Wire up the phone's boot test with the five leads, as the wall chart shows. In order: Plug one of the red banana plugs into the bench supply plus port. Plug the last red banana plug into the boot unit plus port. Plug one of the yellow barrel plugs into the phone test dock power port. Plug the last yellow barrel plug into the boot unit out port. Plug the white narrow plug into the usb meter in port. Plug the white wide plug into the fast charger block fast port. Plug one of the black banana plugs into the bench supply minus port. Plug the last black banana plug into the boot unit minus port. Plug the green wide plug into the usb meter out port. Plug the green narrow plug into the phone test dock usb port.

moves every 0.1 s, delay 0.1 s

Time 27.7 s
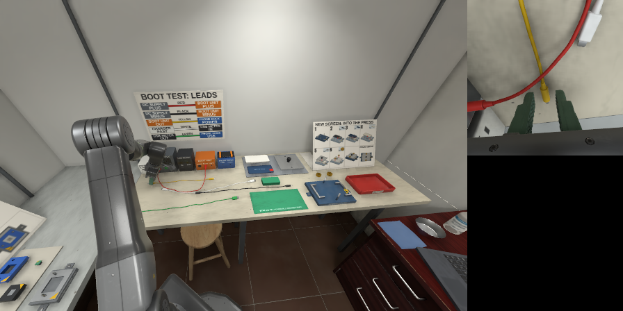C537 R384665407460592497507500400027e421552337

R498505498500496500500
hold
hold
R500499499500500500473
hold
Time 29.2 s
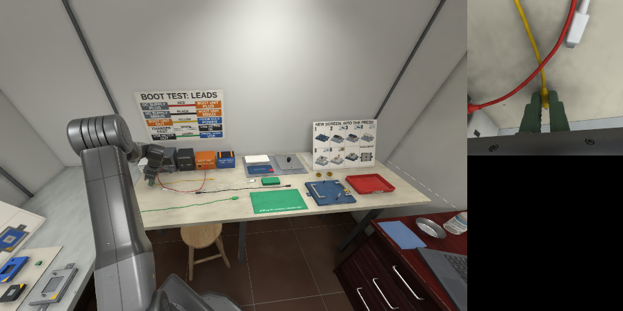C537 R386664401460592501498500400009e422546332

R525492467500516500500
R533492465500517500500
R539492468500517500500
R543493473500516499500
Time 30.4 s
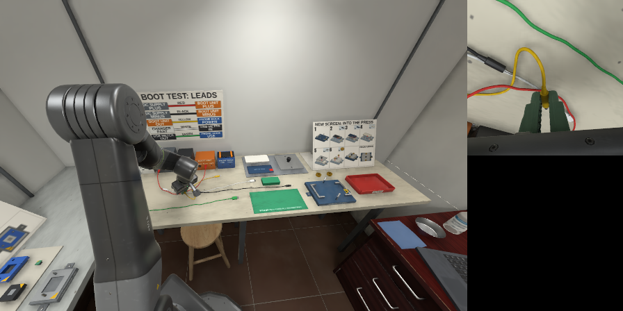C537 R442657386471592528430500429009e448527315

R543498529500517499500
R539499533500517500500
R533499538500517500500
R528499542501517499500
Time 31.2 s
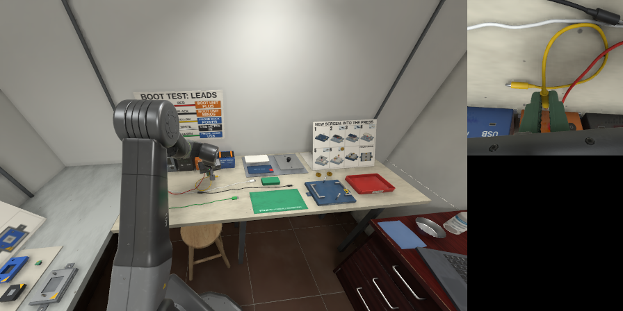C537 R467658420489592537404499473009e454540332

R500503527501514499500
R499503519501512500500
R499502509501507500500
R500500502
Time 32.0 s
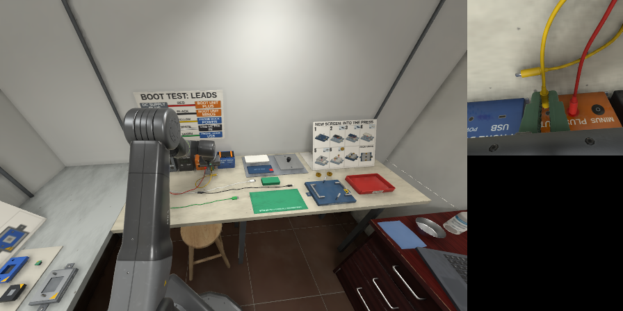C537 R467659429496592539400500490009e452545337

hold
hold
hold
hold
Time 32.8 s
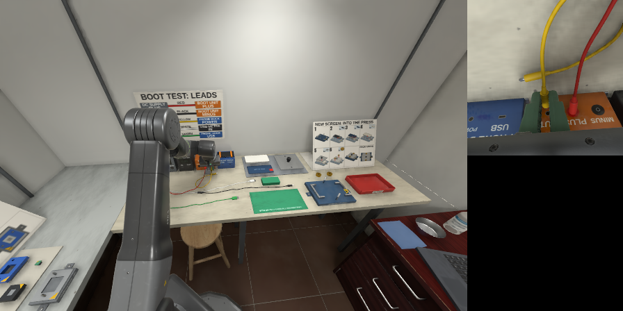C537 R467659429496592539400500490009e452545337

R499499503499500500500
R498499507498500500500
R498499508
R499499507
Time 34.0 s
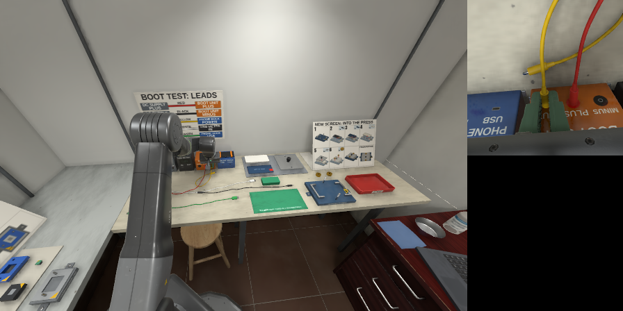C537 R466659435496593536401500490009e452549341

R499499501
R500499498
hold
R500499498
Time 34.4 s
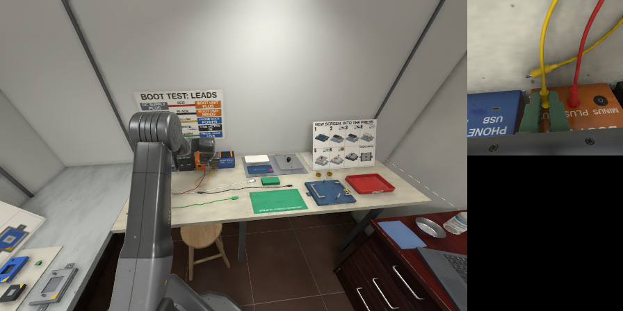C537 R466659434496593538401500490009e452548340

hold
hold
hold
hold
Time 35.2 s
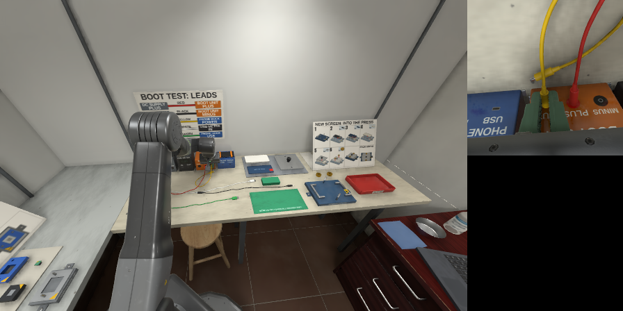C537 R466659434496592538400500490009e452548340

R500499494
R501499491
R501498489
R501498489
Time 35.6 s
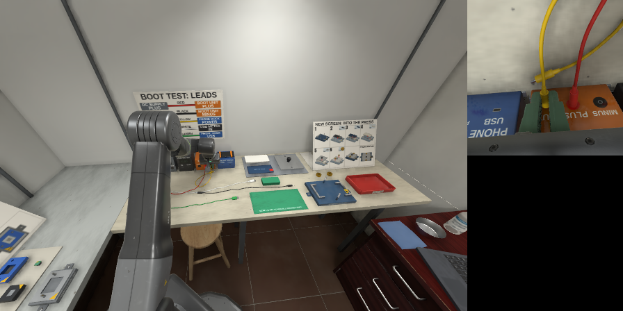C537 R466659432496592538400500490009e452547339

R501499491
R501500491
R501499491
R501499493
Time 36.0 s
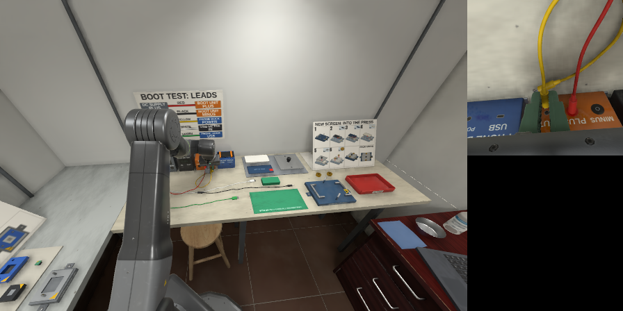C537 R467659429496593538400500490009e452545337

hold
R500499499
hold
hold
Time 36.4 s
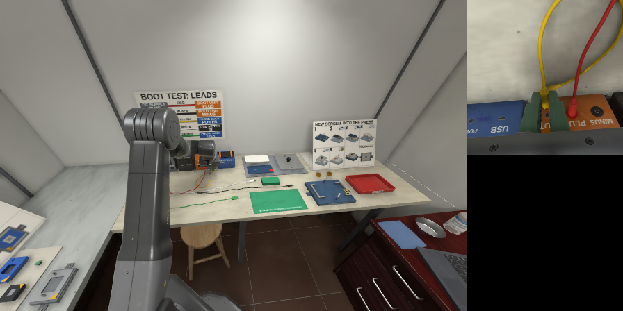C537 R467659428496593538400500490009e452545337

hold
R505498491
R511498482
R520497475500500500500
R529498473
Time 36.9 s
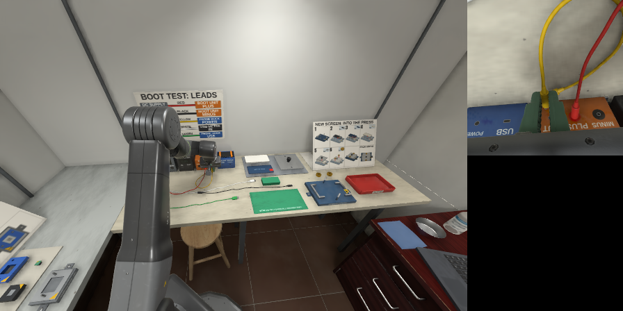C537 R470659423496592538401500490009e455542333

R537498471
R542498470
R544498471
R545499472
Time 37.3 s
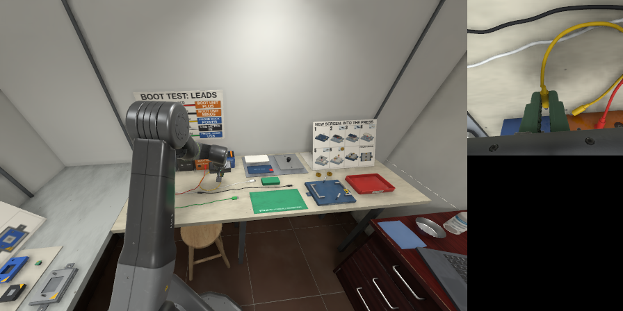C537 R487658411496592538401500490009e464537328

R546498473
R546498473
R546499473
R547499474
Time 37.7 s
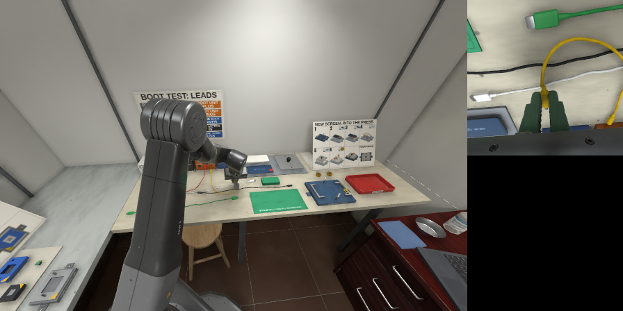C537 R507658399496592538401500490009e475536323

R547499475
R546499476
R541499478
R534499481
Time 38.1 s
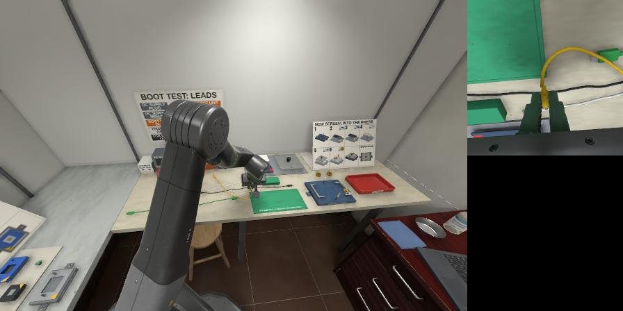C537 R527657389496592538401500490009e486536318

R526499486
R519499490
R510500494
hold
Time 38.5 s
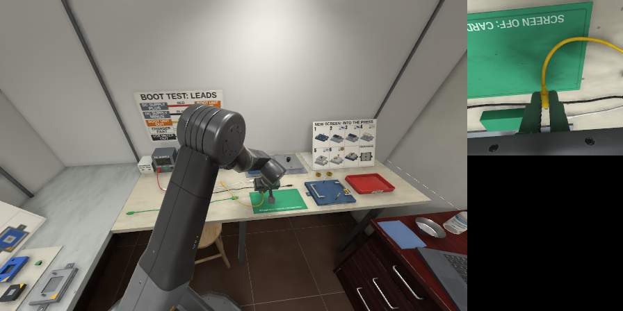C537 R538657383496593538401500490009e491537317

hold
hold
hold
hold
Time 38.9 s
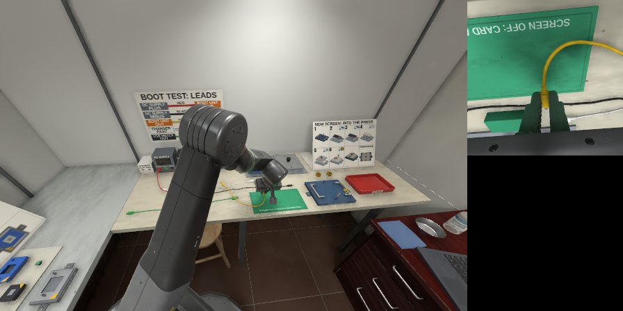C537 R538658383496593538401500490009e491537317

R498499500
hold
R498499500
hold
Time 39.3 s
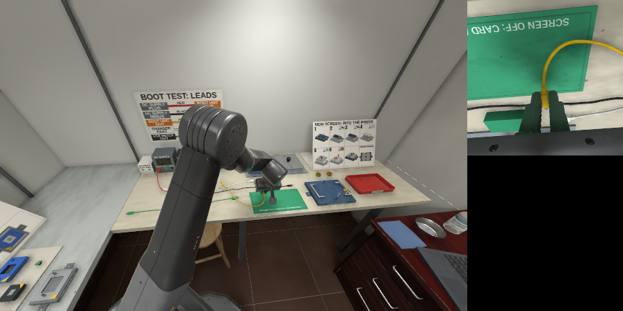C537 R538657383496593538401500490009e491537317

R499499500
R499499501
R495499507
R490499515
R485498524
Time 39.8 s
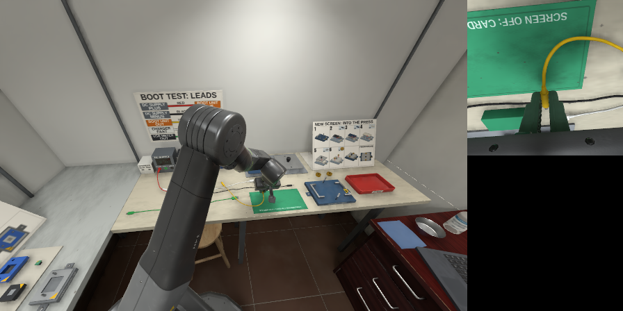C537 R536657387496593538401500490009e489538318

R481498530
R475498534
R471498535
R469498535
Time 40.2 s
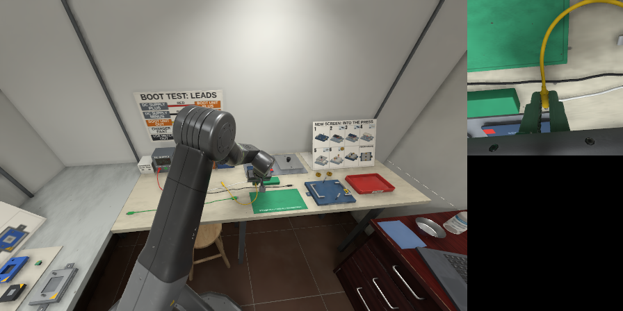C537 R526657401496593537401500490009e484540325

R467499534
R465500532
R464500530
R463501528
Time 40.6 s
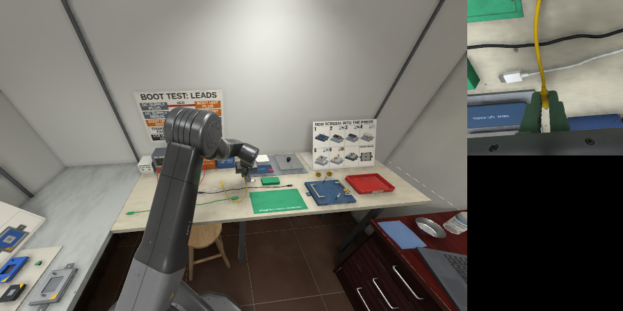C537 R512657416496593537400500490009e476544332

R463502527
R467503526
R474503524
R483503520
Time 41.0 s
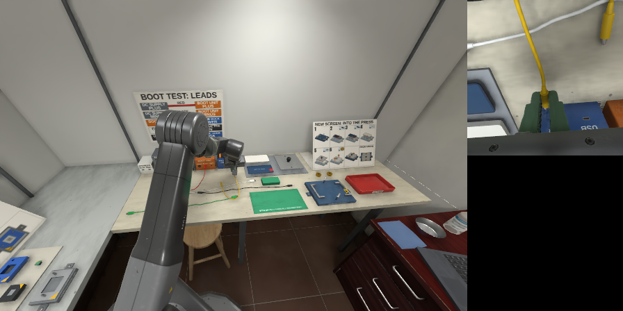C537 R498658427496593537400500490009e469548338

R491502516
R497501509
hold
hold
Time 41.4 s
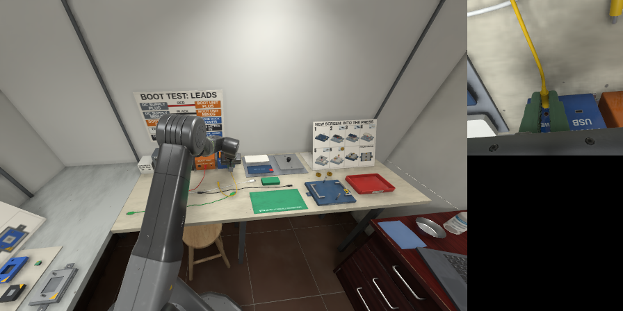C537 R495659432496593537401500490009e467550340

hold
hold
hold
hold
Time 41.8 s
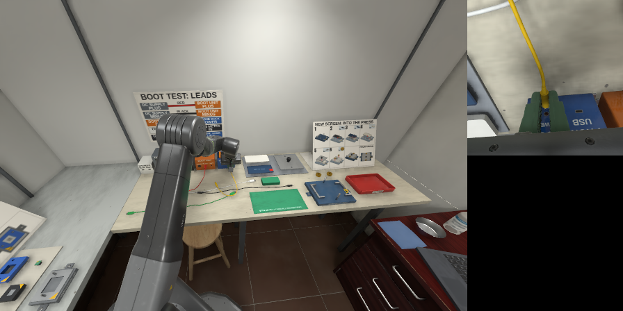C537 R495659432496593537401500490009e467550340

R501499498
hold
R500499499
hold
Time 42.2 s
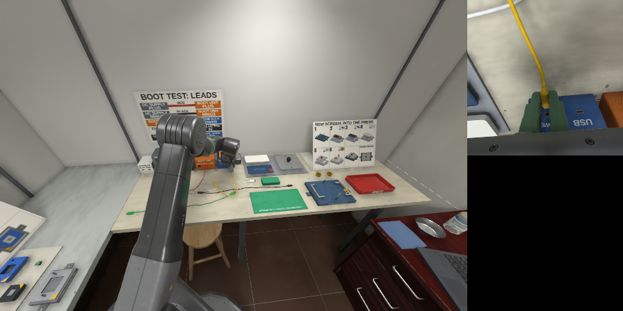C537 R496659432496593537401500490009e468550340

hold
R499499503499500499500
R499499507498500499500
R498500508498500500500
R499499508
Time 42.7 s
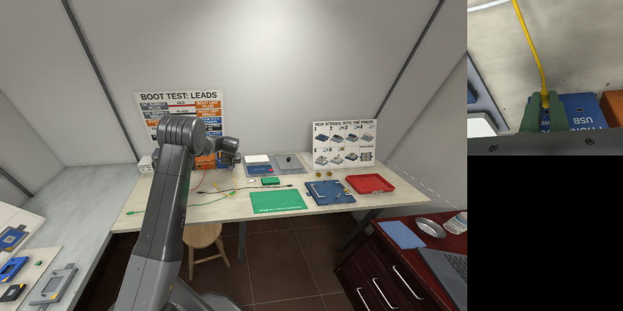C537 R496659434497593536400500490009e467552342

R499498507
R498499507
R498499509
R498499510
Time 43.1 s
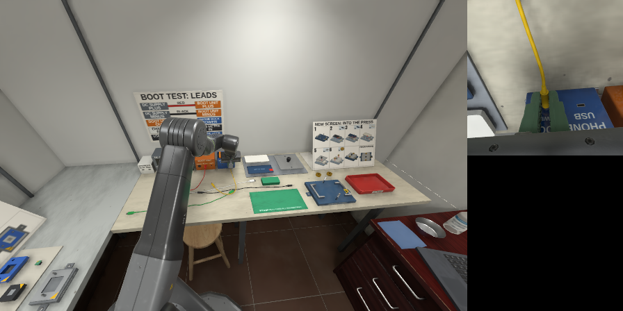C537 R495659437497594534401500490009e467555344

hold
R499499505
R499499505
hold
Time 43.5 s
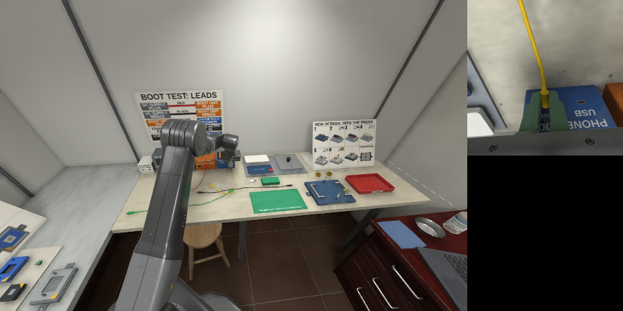C537 R495659438497594534401500490009e467555345

hold
R499499502
R499499499
R499499498
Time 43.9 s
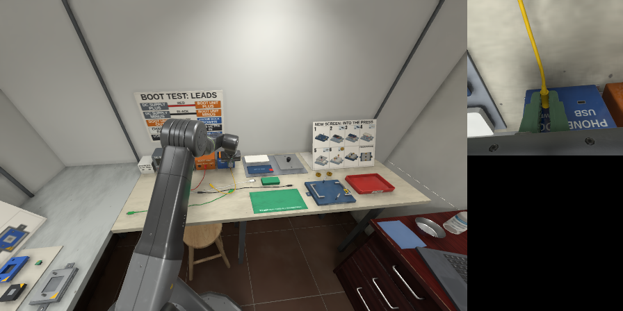C537 R495659437497594535401500490009e467555344

hold
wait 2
R499499499500500500514
hold
hold
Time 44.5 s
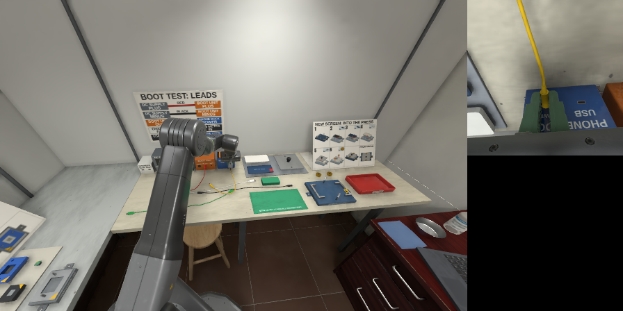C537 R495659437497594535400500490010e467554343

hold
R500498498
R500492494501498500500
R498484489501496500500
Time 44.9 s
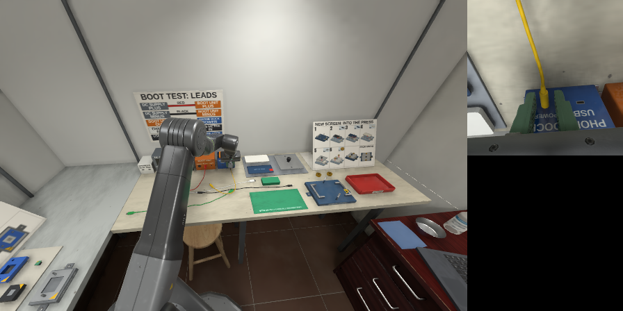C537 R495658436496593535401500489023e467553342

R493480481501494500500
R488481473501493500504
R484485469501493500500
R482490467501492500500
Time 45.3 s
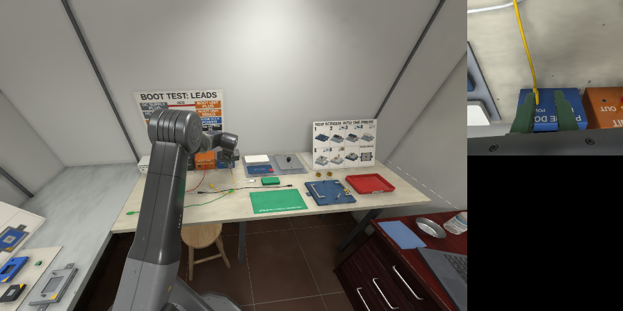C537 R490650426493593537402501479023e465543334

R480495466501492501500
R479498467501493501500
R478500467500493500500
R478502467500493500500
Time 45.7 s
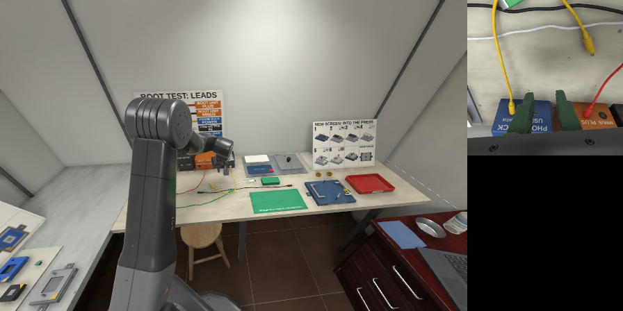C537 R481650412488592537405501469027e462534324

R479504468501493501500
R481506471501493501500
R486506476500494500500
R490505483500495500500
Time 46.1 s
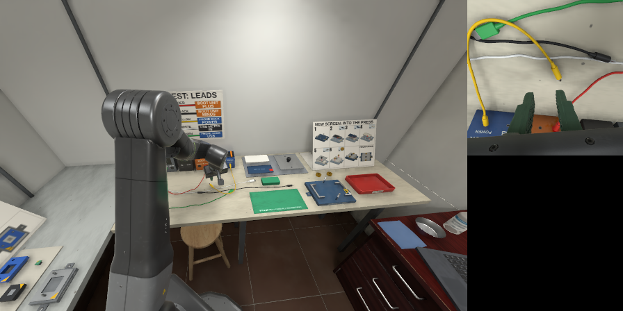C537 R474652400484592537409501459027e459530319

R494503491
R498501497
R500500499500499500500
hold
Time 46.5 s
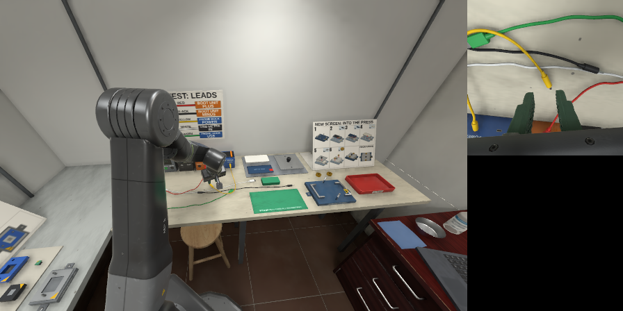C537 R472653398483592536410500457027e459530318

hold
R498506503500497500500
R497514506500494500500
R497518506500492501500
